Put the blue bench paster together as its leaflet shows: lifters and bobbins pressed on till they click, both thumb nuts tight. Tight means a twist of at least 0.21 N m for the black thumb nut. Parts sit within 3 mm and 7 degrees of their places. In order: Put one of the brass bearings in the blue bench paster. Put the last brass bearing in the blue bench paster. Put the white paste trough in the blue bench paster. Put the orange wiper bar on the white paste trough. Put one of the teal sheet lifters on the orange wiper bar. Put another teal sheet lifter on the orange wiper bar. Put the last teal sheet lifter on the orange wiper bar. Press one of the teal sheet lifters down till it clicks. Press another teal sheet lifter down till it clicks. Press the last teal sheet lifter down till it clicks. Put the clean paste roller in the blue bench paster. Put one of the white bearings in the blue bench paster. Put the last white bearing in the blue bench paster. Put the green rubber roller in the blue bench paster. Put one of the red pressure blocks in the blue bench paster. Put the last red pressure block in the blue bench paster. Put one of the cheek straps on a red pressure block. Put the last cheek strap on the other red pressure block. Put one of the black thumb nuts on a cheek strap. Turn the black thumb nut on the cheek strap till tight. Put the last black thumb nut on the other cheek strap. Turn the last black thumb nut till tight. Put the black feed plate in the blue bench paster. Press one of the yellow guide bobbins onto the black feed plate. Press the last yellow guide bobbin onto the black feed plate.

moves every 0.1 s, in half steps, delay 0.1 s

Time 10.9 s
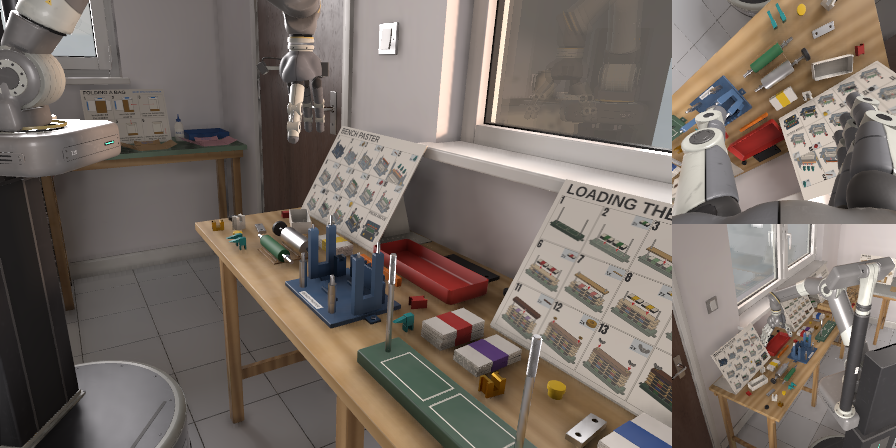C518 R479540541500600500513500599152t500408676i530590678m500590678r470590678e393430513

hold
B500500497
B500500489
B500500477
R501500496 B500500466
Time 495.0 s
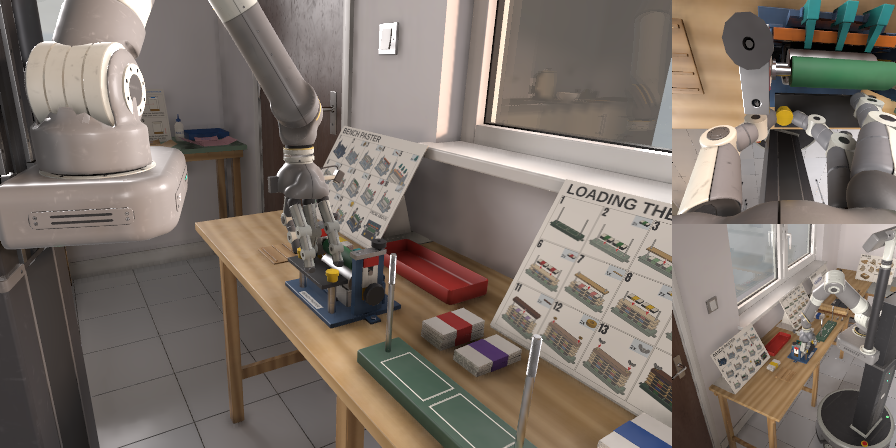C518 R483592480503600495550494413018t500479675i530595676m500520677r470594676e424442483

R500494500t500517494i500499500m500473489r500500501
R500494500t500518493m500471488
Rt500519492m500470486
hold
Rt500520492
Rt500515494m500477490
Rt500505498m500492497
Rt500499500m500501500
Rt500498500m500502500
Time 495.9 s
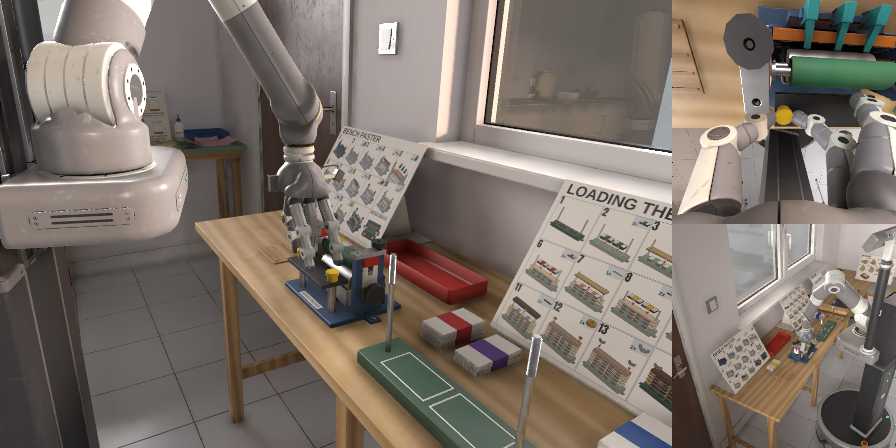C518 R483591480503600494550494413019t500478675i530594676m500520678r470594677e424441483

R500494500t500497500m500503500
R500482500t500496500m500503500
R502464498t500493500i500514493m500507500r500515492
R512442490502500500500i500520489r500521488
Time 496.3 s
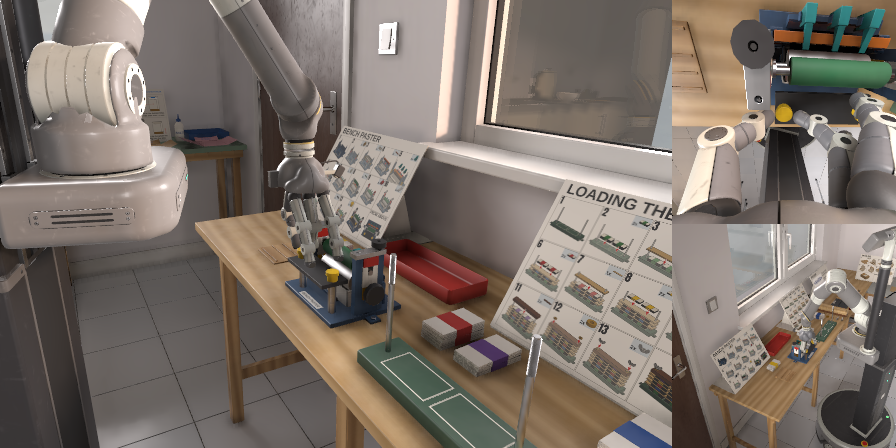C518 R483586480503600495550494413029t500473676i530596675m500525678r470597676e422439480

R522426482502500502500t500497500m500503500r500521487e483464457
R532418476503500503500t500490500i500515490m500509500r500514490e488464452
R538414476503500503500t500487500i500512491m500512500r500511491e496462446
R538416476502500502500i500510492
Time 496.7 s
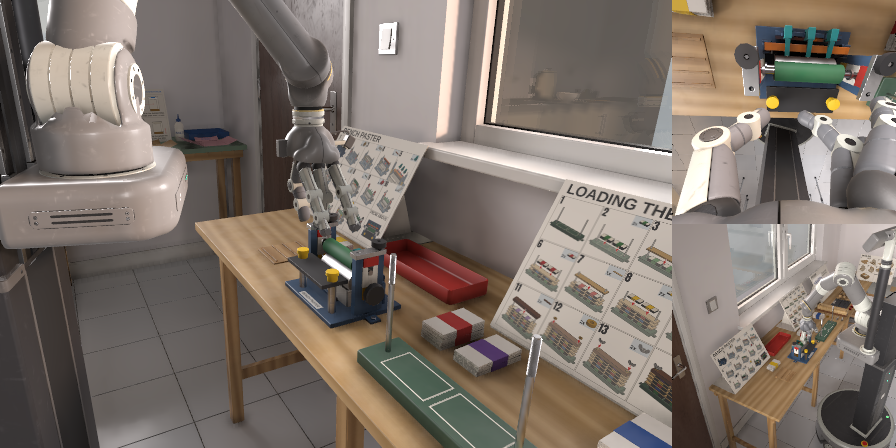C518 R490568476502600498550497413047t500464676i530618662m500534678r470619662e419429469

R536424477502500502500t500493500i500506495r500505495
R531436480502500502500
R526452483502500502500r500502499
R517474489i500501499
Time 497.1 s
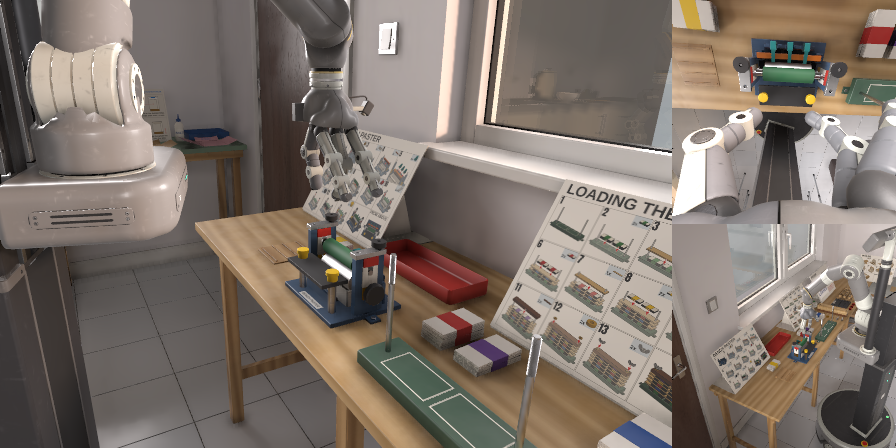C518 R496555471501600500550499413059t500458676i530624657m500540678r470623657e419425460

R507492495
R502498498
R502500500
R502500500
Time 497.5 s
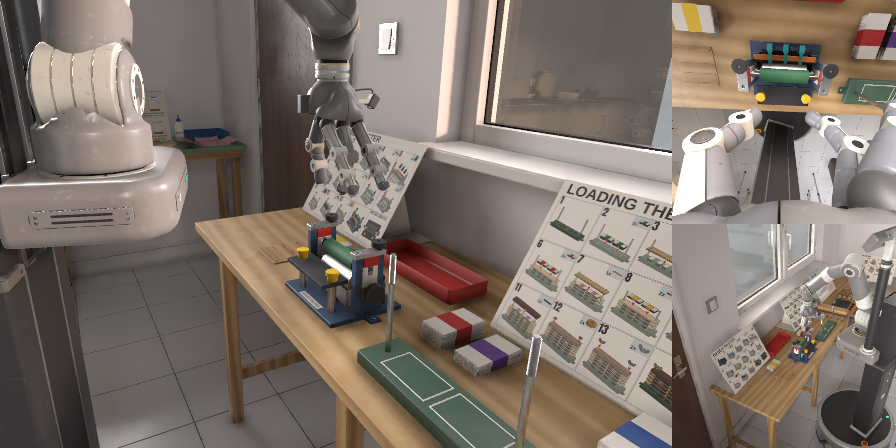C518 R498553470500600500550500413059t500458676i530625657m500540678r470625657e420424458

hold
hold
hold
hold
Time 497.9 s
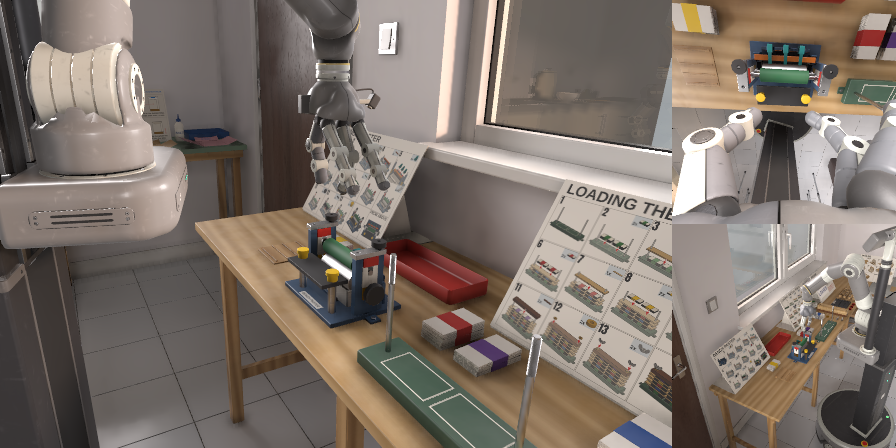C518 R498553471500600500550499413059t500458676i530625657m500540678r470625657e420424459

hold
hold
hold
hold
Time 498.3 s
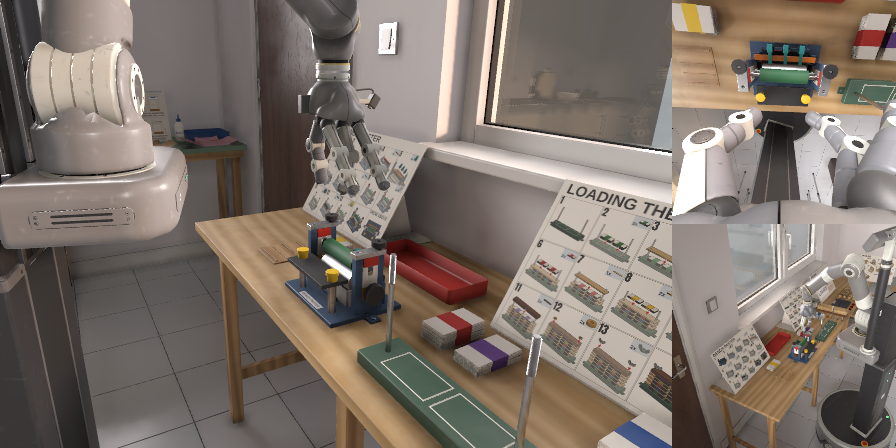C518 R498553471500600500550499413059t500458676i530625657m500540678r470625657e420424459

done
